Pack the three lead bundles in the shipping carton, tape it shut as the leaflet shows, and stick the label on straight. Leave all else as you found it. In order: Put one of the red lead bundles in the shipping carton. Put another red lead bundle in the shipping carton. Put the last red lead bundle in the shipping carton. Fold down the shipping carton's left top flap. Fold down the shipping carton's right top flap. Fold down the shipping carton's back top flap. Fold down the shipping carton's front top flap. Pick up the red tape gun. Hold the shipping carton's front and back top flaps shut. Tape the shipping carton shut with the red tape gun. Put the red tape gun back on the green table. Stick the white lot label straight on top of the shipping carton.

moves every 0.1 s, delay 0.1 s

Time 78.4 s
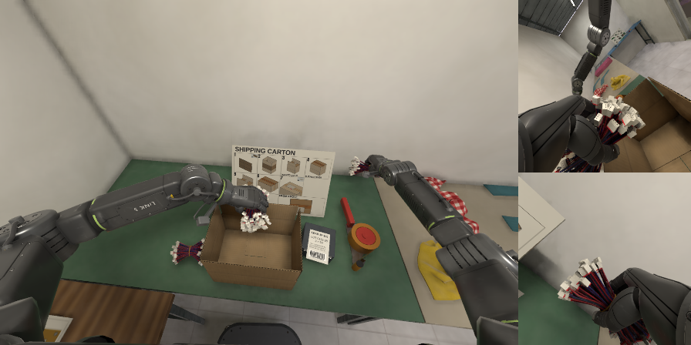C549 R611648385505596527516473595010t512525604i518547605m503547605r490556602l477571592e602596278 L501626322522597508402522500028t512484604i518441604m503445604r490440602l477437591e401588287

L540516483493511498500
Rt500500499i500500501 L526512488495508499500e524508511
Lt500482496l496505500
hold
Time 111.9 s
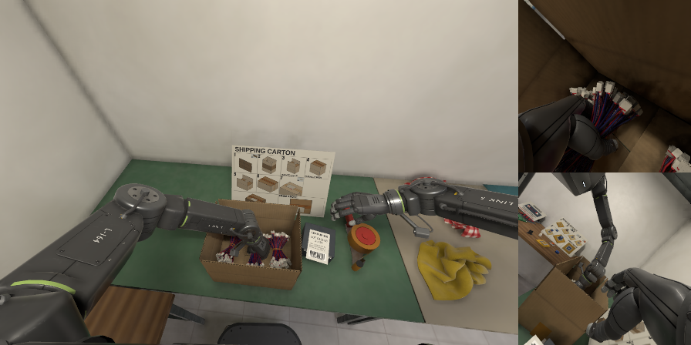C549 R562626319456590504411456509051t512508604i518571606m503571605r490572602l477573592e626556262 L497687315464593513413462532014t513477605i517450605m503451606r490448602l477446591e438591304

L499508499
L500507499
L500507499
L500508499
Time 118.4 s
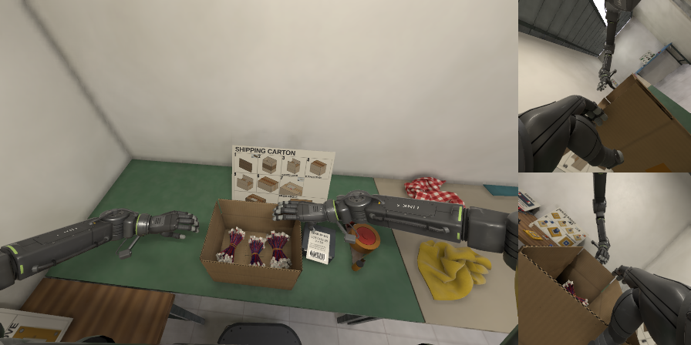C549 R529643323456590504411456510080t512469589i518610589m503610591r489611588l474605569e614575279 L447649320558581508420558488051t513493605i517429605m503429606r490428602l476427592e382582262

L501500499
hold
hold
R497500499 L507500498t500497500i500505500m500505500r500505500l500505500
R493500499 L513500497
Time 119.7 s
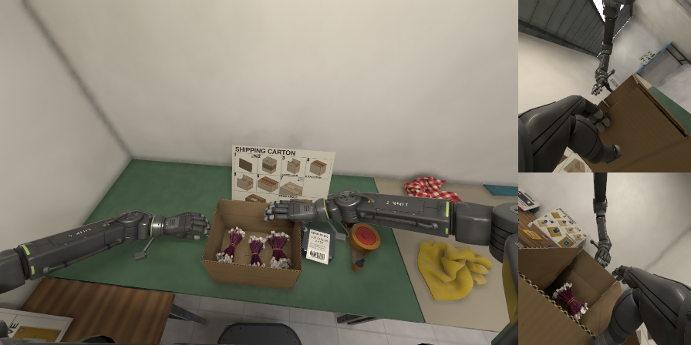C549 R522643324457590504410457509080t512469589i518610589m503610591r489611588l474605569e610576284 L459649318558581508420558488027t513484605i517444605m503444606r490442602l477440592e384584264

R482505500500500498500 L519503496500500501500t500494499i501504500m500506499r500505500l500505500
R479507501500500497500 L521505496500500502500t499494500i501503501m500505500r500505500l500505500
R476509501500500496500 L523507496i500502501m500504500r500505500l500506500
R475512501500500496500 L524510496500500502500t500496500i500502501m500504500r500505500l500506500
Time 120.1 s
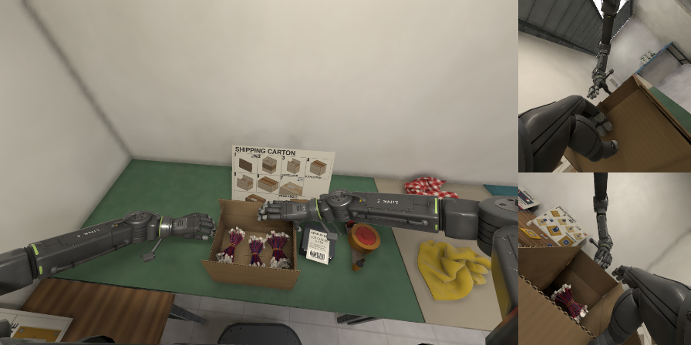C549 R517644324458591503410458509080t512469589i518610589m503610591r489611588l474605569e607576287 L464649318557582508419558488014t513478604i518452604m503451605r490447602l477445592e385585265

R475515501500500496500 L524513497500500502500t500494500i500501501m500505500r500505500l500506500
R476518500500500496500 L522516497500500503500t500494500i500501501m500505500r500505500l500506500
R479521500500500496500 L519518497t500494500i500501501r500505500l500506500
R481524500500500495500 L515521498500500503500t500494500r500505500
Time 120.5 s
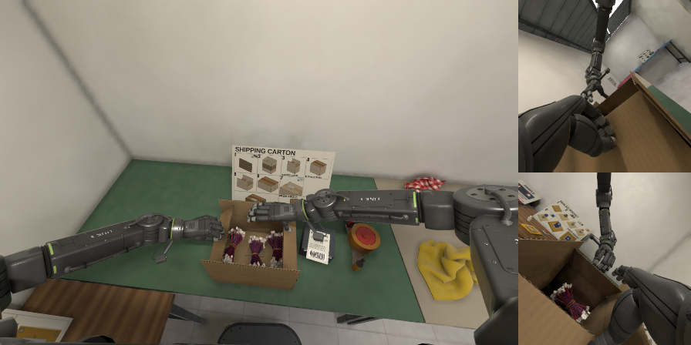C549 R509648325463593503408463509080t513469589i518610589m503610591r489611588l474605569e600576293 L471652317555583508418556488003t513472605i517458604m503456605r490453602l477452592e388588267

R484526500500500494500t501499499 L511523498t500494500
R487527500500500493500 L508523499500500502500t500494499
R490526500500500493500t501500500 L504521499500500502500t501491497i500505499m500503499
R493525500500501493500 L502520499500500502500t502481491i499512495m501506497
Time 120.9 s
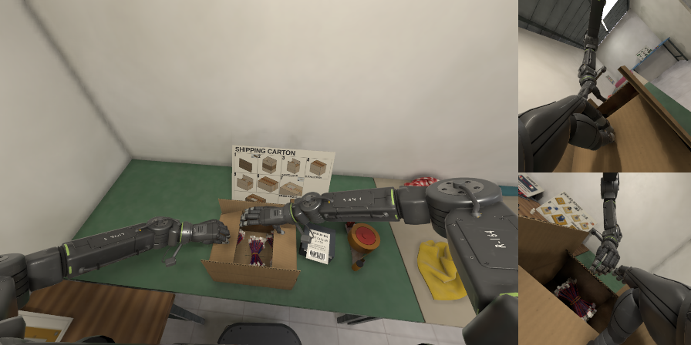C549 R504655325469595502405469509080t513468588i518610589m503610591r489611588l474605569e592578298 L475658316553584508417554488000t513465605i517457605m503458605r490458602l477456592e391592269

R496523500500501494500 L500518499500500502500t504471483i498520491m501509495
R498522500500501495500 L500516500500500502500t504470481i498522489m501509495
R499518499500500496500 L499513500500500502500t505472482
R500515499500500497500 L499511500
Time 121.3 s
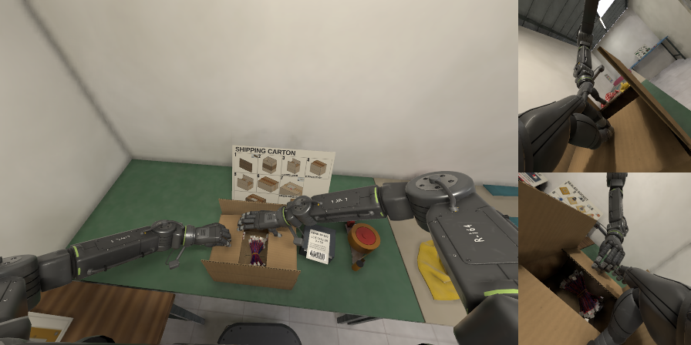C549 R502663326478597502403478510080t513469588i518610589m503610591r489611588l474605569e585578302 L476664316552585507416552488000t512459602i518458606m503460604r490458602l477456592e394595270

R499515498499500493500t500500501 Lt506474483m501507496
R499516499499500489500 Lt506475484i498519490
R499517499498500485500 Lt506476485i498518491
R500515500499500485500 L498501500
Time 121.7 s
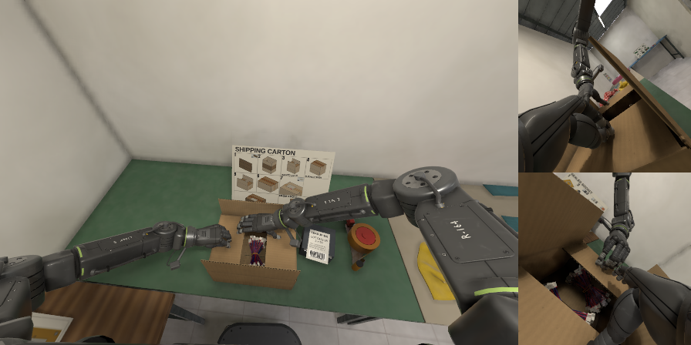C549 R502668325486599501401486510080t512468589i518610589m503610591r489611588l474605569e577575306 L476666316551586507415552488000t511457601i518459605m502460604r490458602l477456592e394596270

Rt500500501 L492493500
R501506500500500494500t501500500 L484484499t506479487i498516492m502507497
R501504499500500498500 L476473497t505480488m502506497
R501503499t501500499 L470466495t505481489i498515493
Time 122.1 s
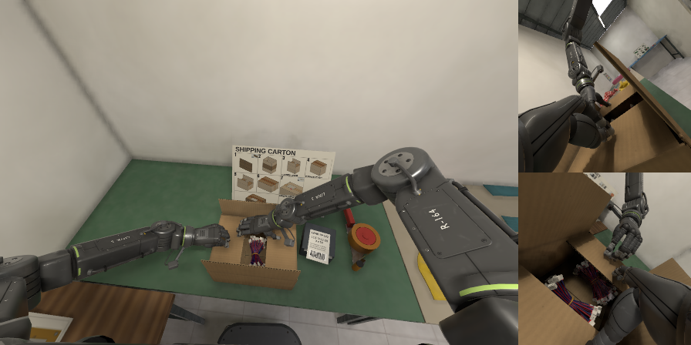C549 R502670325497600500401497510080t513468589i518610589m504611590r489611588l474605569e571571309 L474664316551586507415551488000t511457601i518459605m502460604r490458602l477456592e393594269

Rt499501500m499499502 L463465489500497499500
L458466481500495498500t505482490i498514493
L454472469500491497500t504487493i498511495m501504498
Rm499498502 L454477458501488497500t504485492i498512495
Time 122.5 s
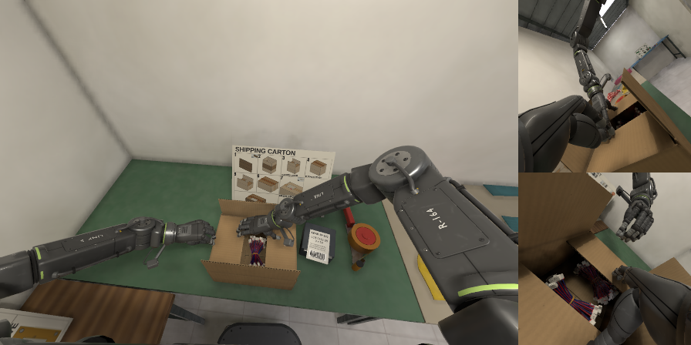C549 R502671325498600500400498510080t513469588i518610589m504612590r489611588l474605569e570570309 L461652313551585509416552485000t511458602i518459605m503460604r490458602l477456592e381581259

L464484446501487497500t506476485i498517491m502507496
L479489438501488498500t505477486
L501494435500490499500t503484491i498513494m500506497
L520498437499492500500t505473482i497518490m498508495
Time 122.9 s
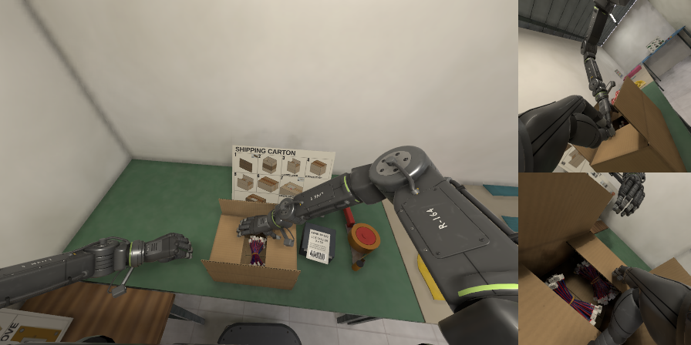C549 R502671326498600500400498510080t512469588i518610589m503611591r489611588l474605569e570570309 L450647299552584517420555476000t513458602i518460605m506459604r490458602l477456592e376571248

Rt500501501 L540501449499493500500
Rm500498501 L555503462499493501500
Rm500497501 L566503476499494501500m501508496e511543489
L571503484499495501500t506476484
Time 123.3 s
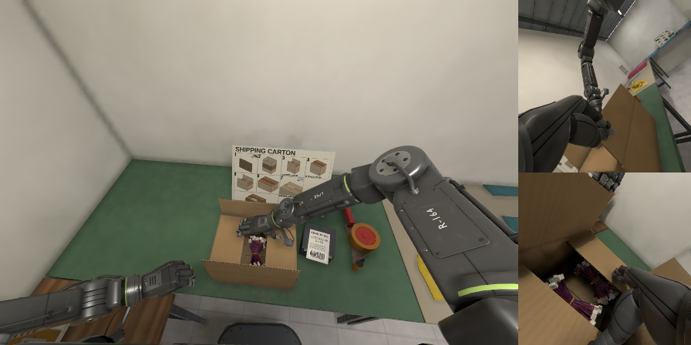C549 R502671326498600500400498510080t512469588i518610589m503611591r489611588l474605569e570570309 L459646283550584522423555468000t512456601i518461604m503460604r490458602l477456592e374569243

L570502489499496501500
Rt501501501 L565502491499496501500i497517491
Rm499497502 L554501494500496501500
L543502496500496501500i497517491
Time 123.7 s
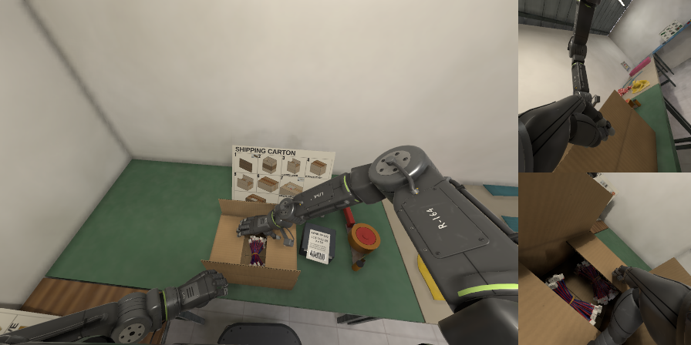C549 R502670326498600500400498510080t513469588i518610589m504611590r489611588l474605569e570570309 L484647278548585523424553463000t512455601i518460605m503459604r490458602l477456592e388596225

L527502499500496501500t503490495i498509496m500505498
L515502500t503491495
Lt504483490i498514493m501507496
Lt505484491i499513494m502506497
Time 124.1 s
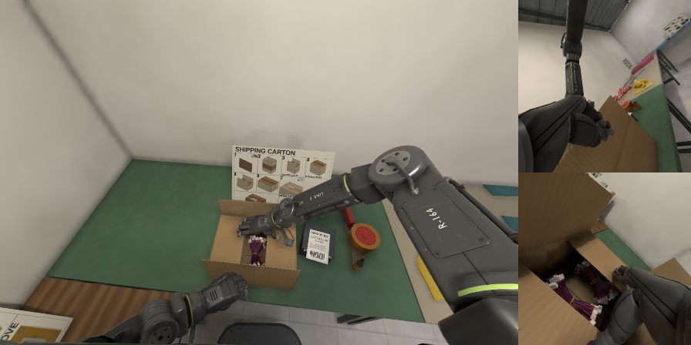C549 R502670326498600500400498510080t513469589i518610589m503611590r489611588l474605569e569570310 L492647278547585525425553460000t511456601i517459605m502459605r490458602l477456592e396604216

Rt500501501m500496502 Lt505483490i499514493m502507496
Rt500501502m500496503 Lt505481488i498515492
Lt505480487i498516492m501508495
Lt505477484i498517491m500509495
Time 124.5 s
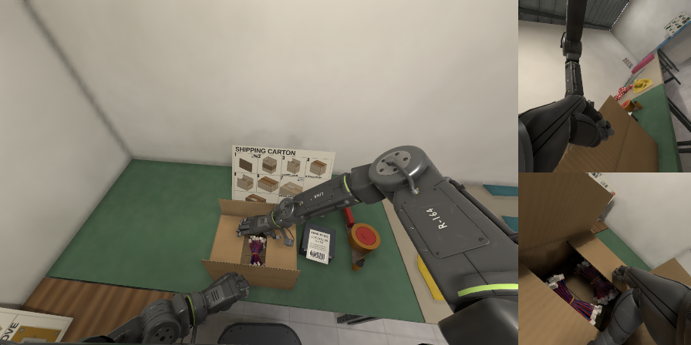C549 R502670326498600500400498510080t513469589i518610589m503611591r489611588l474605569e569570309 L493647278546585525425553460000t512455601i518460605m504459605r490458602l477456592e397604216

Lt505477484
L501501503t502484491i497513494m498506497
L501501509500501500500t502486492i497512494m498505497
Rm500495502 L501501517t502489494i498510495m498504498
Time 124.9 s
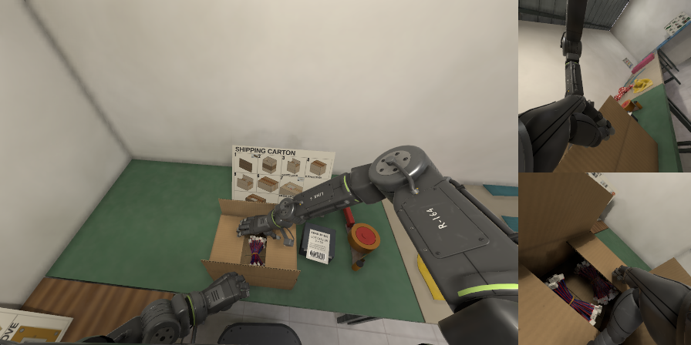C549 R502670326498600500400498510080t513469590i518610589m503611591r489611588l474605569e569570310 L493647278546585525425553460000t513455601i519460605m505460604r490458602l477456592e397605216

Rt501500500 L501500523t502492496i497508496m500503498
L501499527500500501500i497506497m500503498
L502498528499500502500t505477484i496514492m501508495
L503498528t505478485i497516491
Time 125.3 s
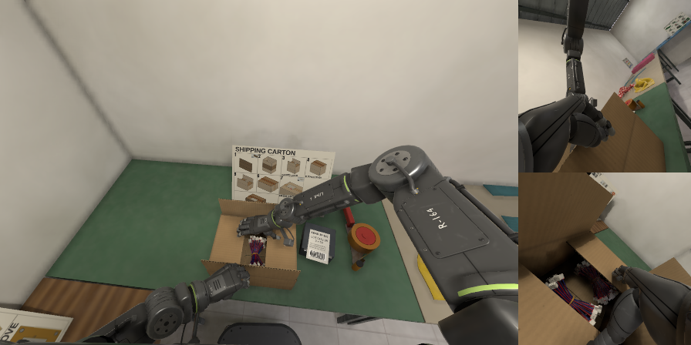C549 R502670326498600500400498510080t513469589i518610589m504610591r489611588l474605569e569570309 L493647284547585524425553460000t512454600i518461604m503460604r490458602l477457592e398607221

L504499529499500502500l499499500
Rt500500499 L504502529499500502500
Rm500497502 L503506529499500503500i498514492
L503510528499500503500
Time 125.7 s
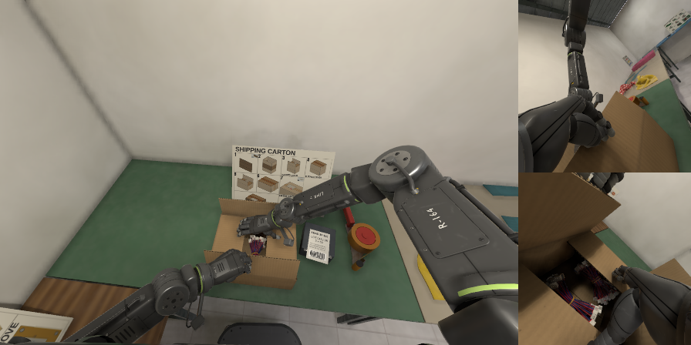C548 R502670326498600500400498510080t512469589i518610589m502610591r489611588l474605569e570570310 L494647293545586523424550460000t512452599i518463603m504460604r490458602l482460590e401611227

L503514527499500503500r499499500
Rm501499501 L503517525499500503500
Rt502500501m502499501 L503520523499500503500
Rt503500501 L502523520499500503500
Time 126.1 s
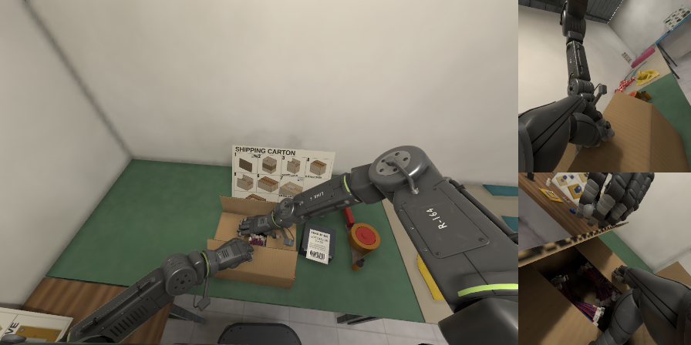C548 R502671326498600500400498510080t511469588i518610589m502609592r489611588l474605569e569570310 L495651302542588522422547459000t512452599i517463603m504460604r490460601l479457591e404615236

Rm502499501 L501526516498500503500
L500528511498500503500
Rm502500500 L500529506498500504500
L500527501
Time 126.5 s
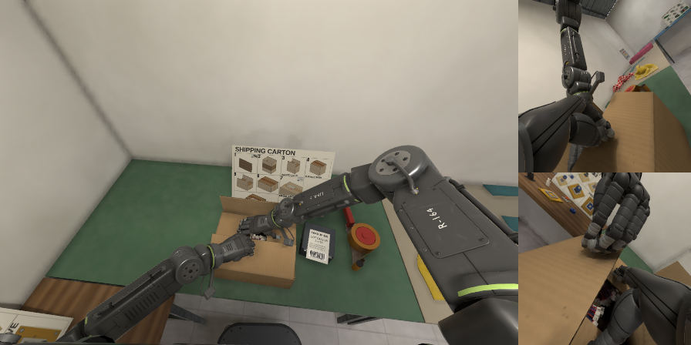C549 R502670326498600500400498510080t512469589i518610589m503609592r489611588l474605569e569570310 L496657307540589521421545458000t512452599i517463603m504460604r489459601l477456592e406616239

L500524497498500503500e508505499
Rm501500500 L500518496
L500513496498500502500
Rm500501500
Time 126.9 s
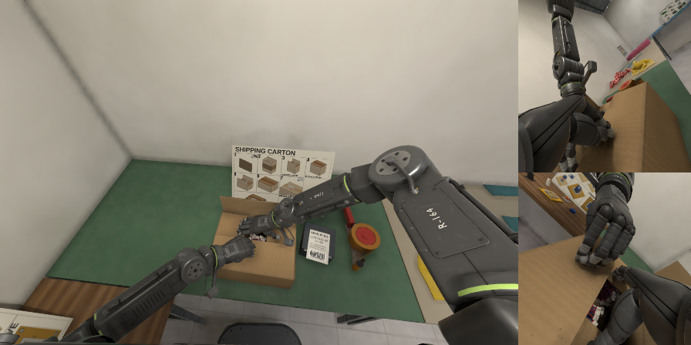C549 R502671326498600500400498510080t513469589i518610589m504610591r489611588l474605569e569570309 L496664307537591519419541458000t512452599i517463603m504459604r489458602l477456592e408618240

Rt502501500
hold
hold
R500488499t501505505i500495504m500495504r500495504l501497505
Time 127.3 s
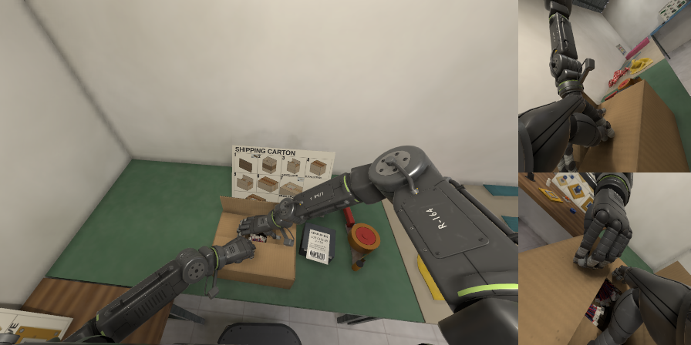C549 R502671326498600500400498510080t513469588i518610589m504611591r489611588l474605569e569570309 L496665307536591519419541458000t512452599i517463603m504459604r489458602l477456592e409618240

R500473499t500505505
R500457499t500504505i500495504m500494504r500495504
R501448499i500496504m499495504r500496504l501497503
R501443501500501501500t500501501i500496503m499495503r500496503l501497503
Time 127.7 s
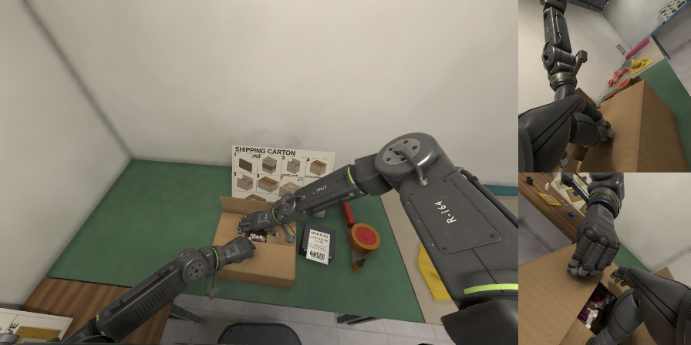C549 R502662326498600500401498510080t513473593i518605594m504605595r490606592l475602574e570564310 L496665307536591519419541457000t512452599i517463603m504460604r489458602l477456592e409618240

R503442504500502502500t500502501i500495504m500495504r500495504l501497503
R506446513502505507500t500503502i500494504m500495503r500495504l501498503
R509453521503508512500t500504502i500494503m500496503r500495503l500497503
R511466529504511517500t500503503i500494504m500495503r500494503l500496504
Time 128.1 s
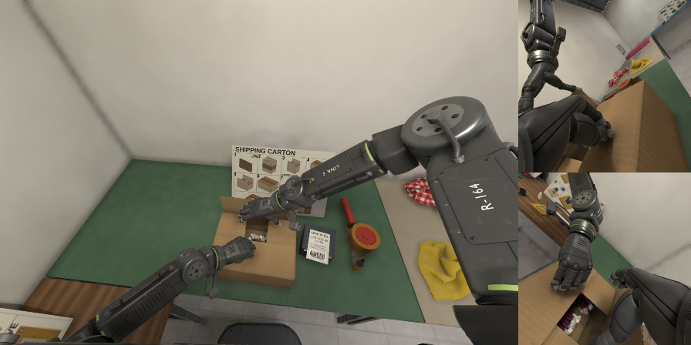C549 R503644328494600502401494513080t513476595i518599599m503599599r490600597l476599577e574548310 L496665307536591519419541457000t512452599i517463603m504459604r489458602l477456592e409618240

R514477534505513519500t500504503i500495503m500496503r500494503l500495504
R515486537505514520500t500504503i500496503m500496503l500494505
R516492539506515521500t500505502i500493503m500495503r500496503l500494504
R515497540506515521500t500504502i500494503m500495503r500496502 L500503497500500500500
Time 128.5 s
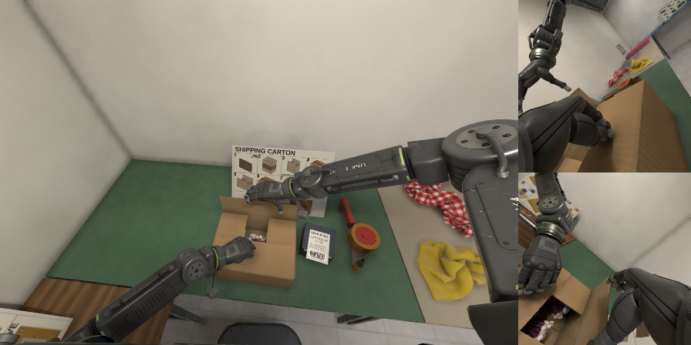C549 R506635340473596509408471527080t513481599i518592603m503594603r490593600l476590584e592558303 L495665307536591519419541457000t512452599i517463603m504460604r489458602l477456592e409618240

R514503541506515520500t500504502i500494502m500494502r500495502l500496503
R509514540505513516500t500504502m500494501r500495501
R502525535504510512500t500505503i500497501m500495500r500495500
R495536526503506508500t500506503i500494500m500495500r500495500l500498501
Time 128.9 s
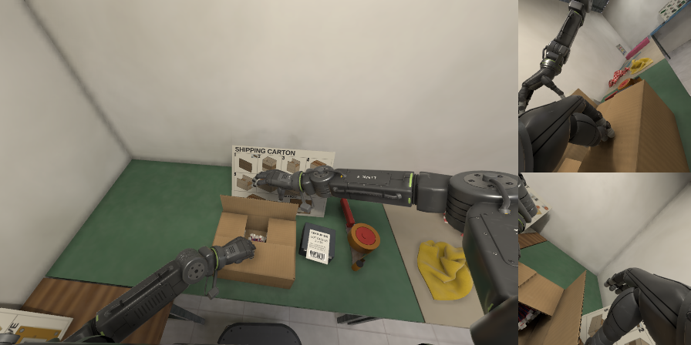C548 R509635354458589519419454537080t511484601i518586605m503586605r490587602l476587587e597574297 L495665307536591519419541458000t512452599i517463603m504460604r489458602l477456592e408618240

R488546516t502508503m500495500r500495500
R486543500501502505500t511508504i500496500m500495500r500495500
R489524488i500495500m500495500r500495500
R493510477t496506501i500495500m500495500r500495500l500501500
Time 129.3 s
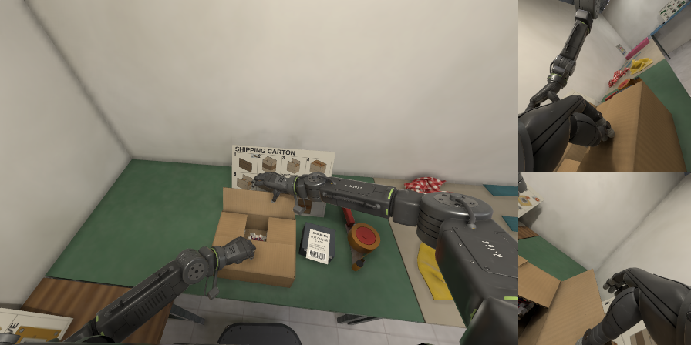C549 R505646355456587521422451539077t518490603i518579605m503580605r490580602l477585587e592587294 L496665307536591519419541458000t512452599i517463603m504460604r489458602l477456592e409618239

R495504473501500501500t495510501i500495500m500495500r500495500
R495503472500500500500i500501500m500495500r500495500
R496503471500500499500t497508500i500501500m500495500r500495500l500496502
R496504470500500498500t499506500m500495500r500495500l500496502
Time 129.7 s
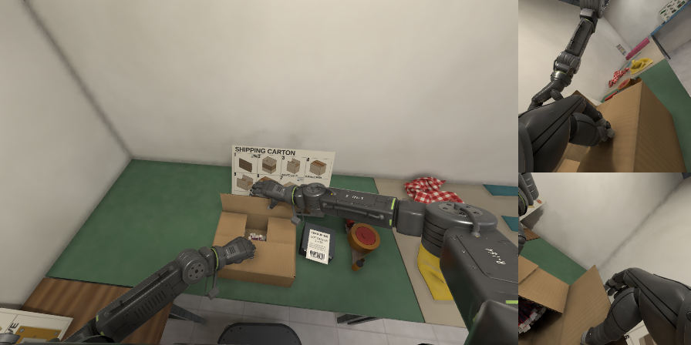C549 R504647347456587521422451539064t513499604i517578605m503574605r490574602l477584588e595588291 L496665307536591519419541458000t512452599i517463603m504460604r489458602l477456592e409618239

R496506470499499498500t500506500m500495500r500495500l500496502
R495510471499499498500t500506500m500495500r500495500l500495502
R495513473499499498500t500506500m500495500r500495500l500495502
R495516474499499498500t500505500m500495500r500495500
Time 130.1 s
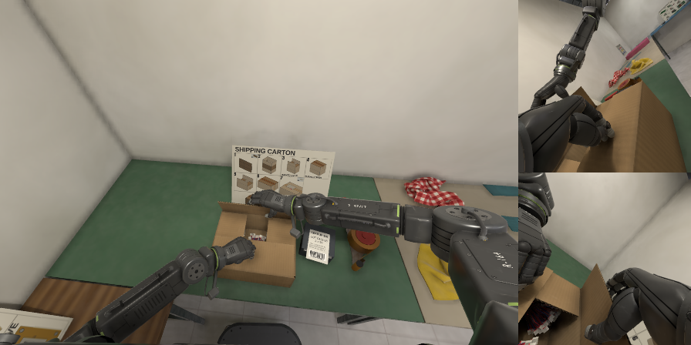C549 R503649340457588521421453539056t513506604i516580605m504569605r490569602l477578590e597588289 L496665307536591519419541458000t512452599i517463603m504460604r489458602l477456592e408618240

R496519476499499497500t500505500m500495500r500495500l500495501
R496523479498499497500t500505500m500495500r500495500l500494501
R497526482498499497500t500505500m500495500r500495500l500495500
R497527486498500497500t500504500r500495500l500496500
